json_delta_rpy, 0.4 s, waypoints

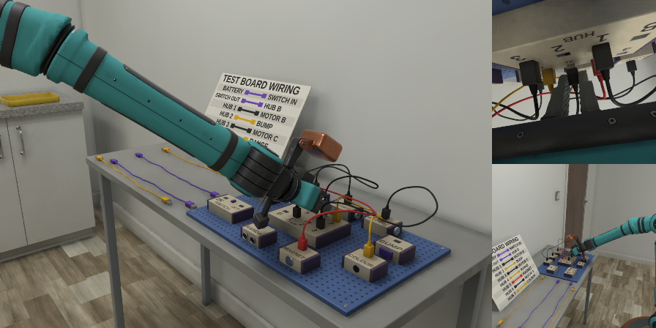R 575 -591 823, 73 -42 -54, 50 87 0, 14. Camera -285 -760 1199, 88 35 -31, 37 -93 0

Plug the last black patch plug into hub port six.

{"arm": {"position": {"x": 0.5, "y": -0.3, "z": -7.0}, "rotation": {"roll": 0.4, "pitch": 0.2, "yaw": -0.1}, "grip": 0.04}}
